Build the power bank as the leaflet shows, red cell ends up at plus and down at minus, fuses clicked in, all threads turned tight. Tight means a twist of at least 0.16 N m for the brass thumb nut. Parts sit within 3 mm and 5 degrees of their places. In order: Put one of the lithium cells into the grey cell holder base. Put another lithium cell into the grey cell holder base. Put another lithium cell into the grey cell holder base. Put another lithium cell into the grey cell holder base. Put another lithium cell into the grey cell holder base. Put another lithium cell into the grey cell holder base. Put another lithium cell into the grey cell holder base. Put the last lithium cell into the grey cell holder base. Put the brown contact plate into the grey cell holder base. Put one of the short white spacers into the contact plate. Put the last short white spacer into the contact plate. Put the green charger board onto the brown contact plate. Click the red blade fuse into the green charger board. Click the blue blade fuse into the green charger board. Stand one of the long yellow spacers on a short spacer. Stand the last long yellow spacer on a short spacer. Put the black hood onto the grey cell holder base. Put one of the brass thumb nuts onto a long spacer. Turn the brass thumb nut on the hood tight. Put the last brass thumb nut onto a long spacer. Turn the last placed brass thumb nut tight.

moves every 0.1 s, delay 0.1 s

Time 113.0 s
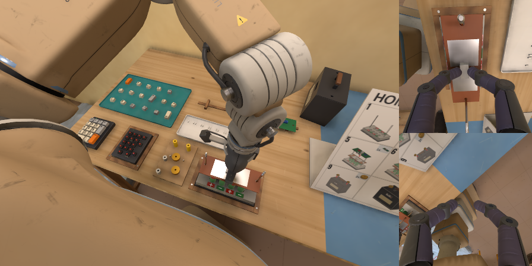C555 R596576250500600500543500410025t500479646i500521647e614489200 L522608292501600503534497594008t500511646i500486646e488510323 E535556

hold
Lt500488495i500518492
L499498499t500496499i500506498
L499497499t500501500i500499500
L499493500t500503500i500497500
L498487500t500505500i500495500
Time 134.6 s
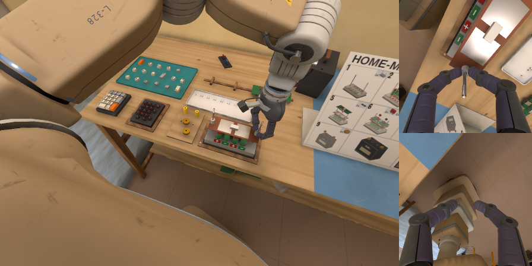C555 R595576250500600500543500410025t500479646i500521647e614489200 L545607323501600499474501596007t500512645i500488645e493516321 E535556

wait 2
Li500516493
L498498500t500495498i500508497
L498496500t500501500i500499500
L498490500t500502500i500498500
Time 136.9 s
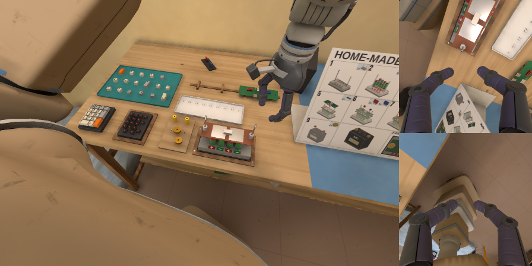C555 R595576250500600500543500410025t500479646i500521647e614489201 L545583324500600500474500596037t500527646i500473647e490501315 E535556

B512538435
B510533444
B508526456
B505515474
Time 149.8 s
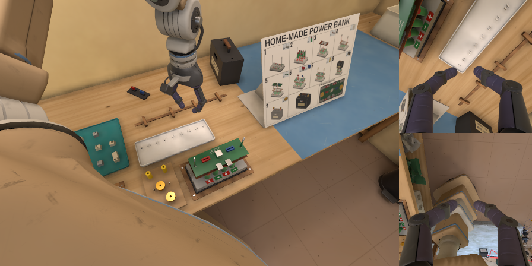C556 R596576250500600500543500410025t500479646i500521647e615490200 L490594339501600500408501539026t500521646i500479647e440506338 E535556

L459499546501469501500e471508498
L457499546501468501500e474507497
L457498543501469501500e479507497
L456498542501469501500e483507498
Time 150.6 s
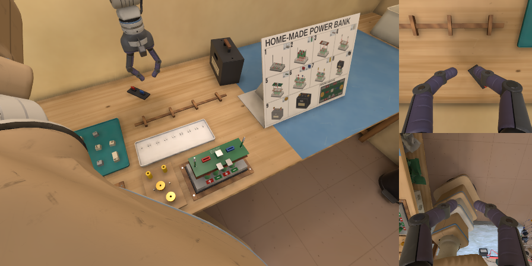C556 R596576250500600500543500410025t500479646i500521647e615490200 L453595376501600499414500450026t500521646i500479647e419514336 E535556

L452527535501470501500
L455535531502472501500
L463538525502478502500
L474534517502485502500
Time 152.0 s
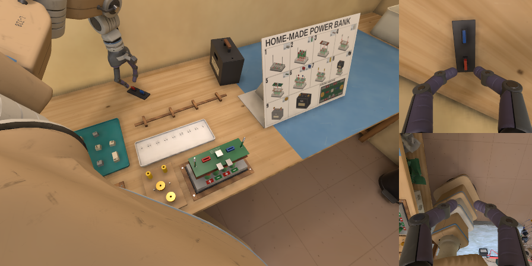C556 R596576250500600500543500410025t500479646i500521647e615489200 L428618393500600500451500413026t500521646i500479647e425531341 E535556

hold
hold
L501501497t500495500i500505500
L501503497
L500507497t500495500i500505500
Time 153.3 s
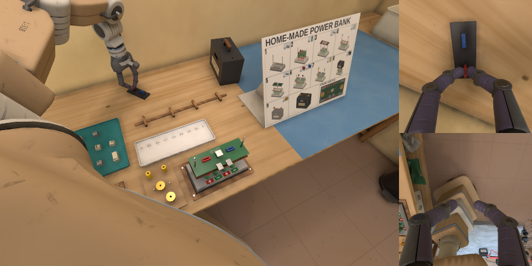C556 R596575250500600500543500410025t500479646i500521647e615489199 L428623393500600500451500413002t500509647i500491648e424534341 E535556

Lt500474483i500538472
Lt500475484i500536474
Lt500475485i500537474
hold
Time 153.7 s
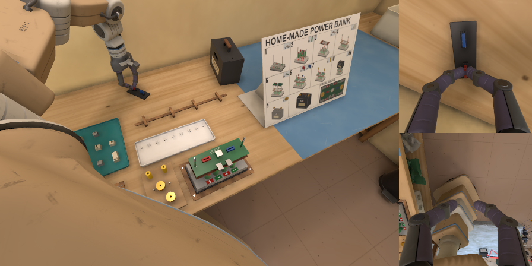C556 R596575250500600500543500410025t500479646i500521647e615489199 L428623393500600500451500413000t500507645i500493646e424534341 E535556

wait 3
L500498498
hold
hold
L500489497
L502479496500501500500
L511472490500506500500
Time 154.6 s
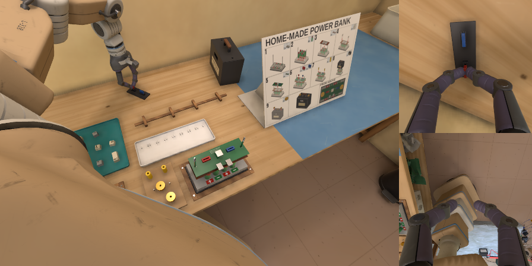C556 R596575249500600500543500410025t500479646i500521647e615489199 L428621393500600500451500413000t500507645i500493646e424534341 E535556

L522472482500513500500
L534478472500522500500
L545485463500529500500
L550489458500532500500
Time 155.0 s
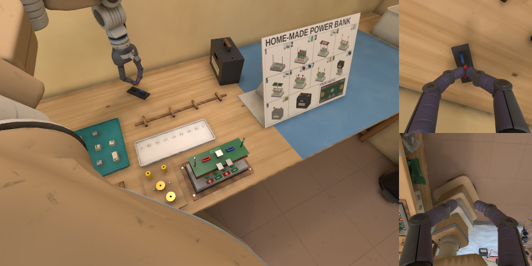C556 R596575250500600500543500410025t500479646i500521647e615489200 L439611385500600500431500427000t500507645i500493646e418527339 E535556

L550490455500534500500e506487500
L550490452499535500500e510483501
L548490450498535500500e516484503
L547490448498535500500
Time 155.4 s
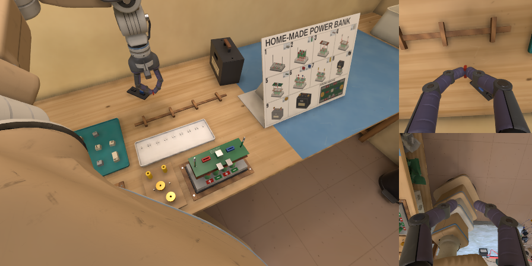C556 R596576250500600500543500410025t500479646i500521647e615489200 L460607367499600501405500467000t500507645i500493646e417522338 E535556

L545490447499535500500
L542490447499535499500
L542490445498535499500e537479502
L540490443498535500500e544476500
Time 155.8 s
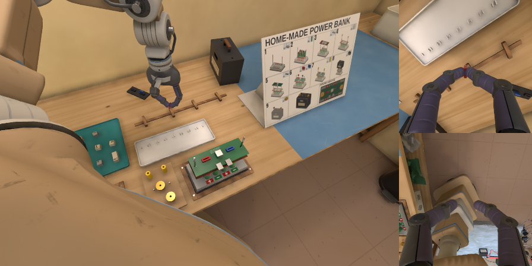C556 R596575250500600500543500410025t500479646i500521647e615489200 L478604346500600501402500518000t500507645i500493646e426517339 E535556

L538490441498535501500e548479498
L536491440498536500500e550484495
L534491439498535500500
L531491440499534500500
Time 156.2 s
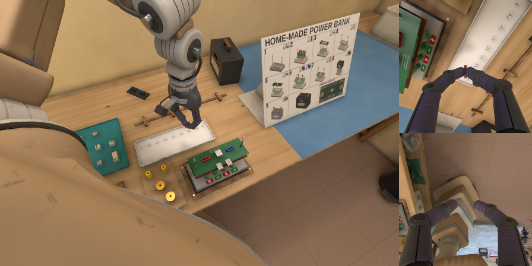C556 R596576250500600500543500410025t500479646i500521647e614489200 L493600322499600501422499563000t500507645i500493646e445508338 E535556

L528492442499532500500
L521493453498525500500
L514495466498517500500
L506499483499509500500
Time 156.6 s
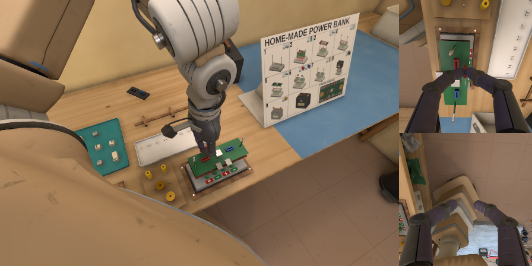C555 R595576250500600500543500410025t500479646i500521647e614489200 L504597302499600501454499589000t500507645i500493646e466503333 E535556

L501502494
L499502499499501499500
L499500500499500499500
hold
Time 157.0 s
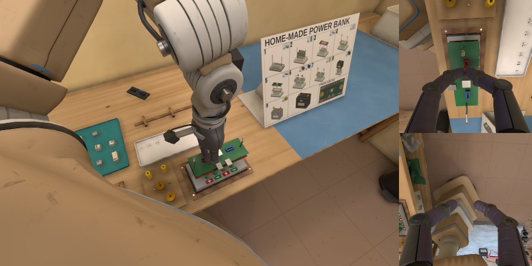C555 R596576250500600500543500410025t500479646i500521647e614489200 L505598299500600500459500591000t500507645i500493646e470503331 E535556

L499499499
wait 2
L498499500
L497500500
hold
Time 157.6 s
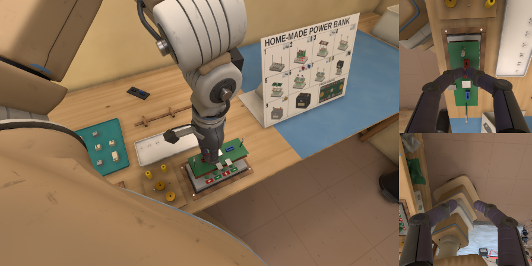C555 R596576250500600500543500410025t500479646i500521647e614489200 L505598299500600500458500591000t500507645i500493646e469503331 E535556

L499499500
hold
hold
L498500500499500499500
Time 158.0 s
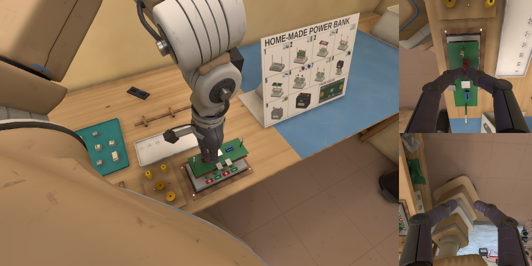C555 R596576250500600500543500410025t500479646i500521647e614489200 L505598299500600500458500591000t500507645i500493646e469503331 E535556

L498502501497499497500
L498503501t500476486i500538473
L499504500
L499504499
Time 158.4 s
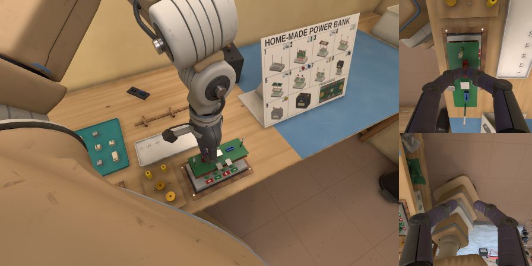C555 R596576250500600500543500410025t500479646i500521647e614490200 L504599300502600497458504590000t500507645i500493646e467505333 E535556

L499502499
hold
hold
L499504500496500498500
L498508500494500497500
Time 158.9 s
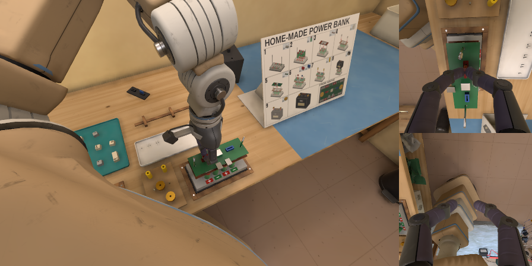C555 R596576250500600500543500410025t500479646i500521647e614490200 L504600300502600497458504591000t500507645i500493646e467506334 E535556

L498509501495500498500
L498511500e499508504
L499511499t500476485i500537474
L499511499
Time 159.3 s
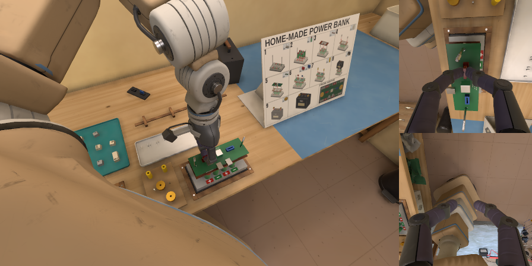C555 R596576250500600500543500410025t500479646i500521647e615490200 L505602300505599491458511590000t500506644i500492646e463509337 E535556

hold
hold
L498503499
L498498499
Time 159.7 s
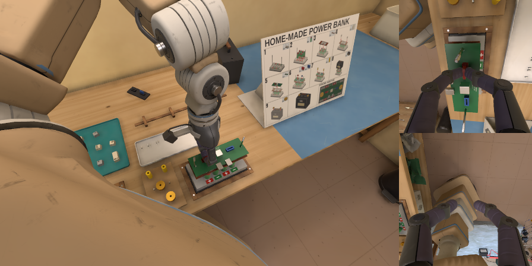C555 R596576250500600500543500410025t500479646i500521647e615490201 L505603300505599491458510590000t500505643i500491646e463509337 E535556

hold
L499499499
hold
hold
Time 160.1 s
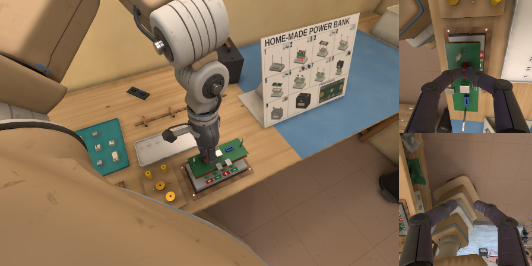C555 R596576250500600500543500410025t500479646i500521647e614490200 L504602300505599491458510590000t500506644i500491646e463509336 E535556

Lt500482491i500530483
L499497499t500494497i500511495
L499491499t500501500i500499500
L498485501500499500500t500503500i500497500
L496481507500495500500t500504500i500496500
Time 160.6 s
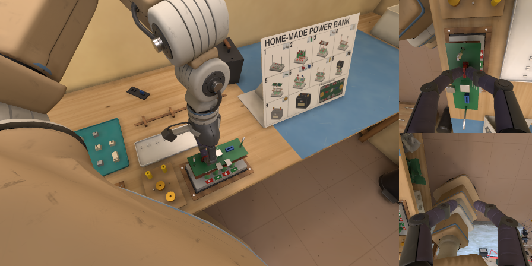C555 R596576250500600500543500410025t500479646i500521647e614490200 L504600300505599491458510590002t500508644i500489647e463508336 E535556

L493481516500490501500t500512500i500490499
L487487530500482502500t500511501i500491500
L482495542500475503500
L476499551500469503500i500498500
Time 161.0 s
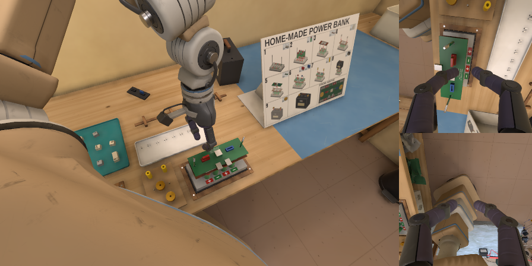C555 R596576250500600500543500410025t500479646i500521647e614490200 L501594309505600491441510580022t500519645i500481646e454505337 E535556

L472500555500465504500t500501501e461507504
L470499554501465504500e466506501
L469499552501465503500e470506499
L468499551501465503500
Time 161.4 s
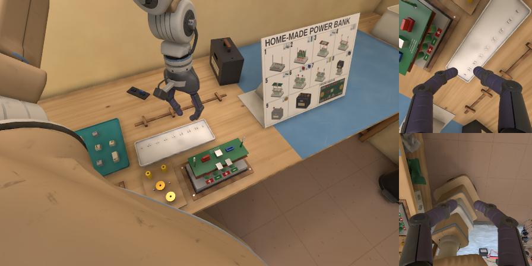C556 R596576250500600500543500410025t500479646i500521647e615489200 L489594332504600493410506542024t500521646i500480646e437508338 E535556

L466499550502465503500e478501496
L463499550502464504500e481501496
L462498548502465503500e485503497
L460499547502465503500
